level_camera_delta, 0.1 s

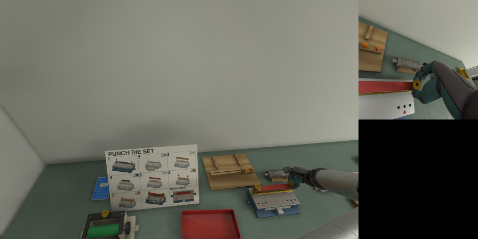R 542 743 462, 0 100 0, 39 0 92, 20, tips 14 28 124, 24 64 125, 7 63 125, -10 40 59, -21 40 54. Base. Camera 846, 0 61 79, 100 0 0

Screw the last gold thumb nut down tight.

R499500500500504500486t504528490i497484494m499488495r500501499l500500499 B500500500
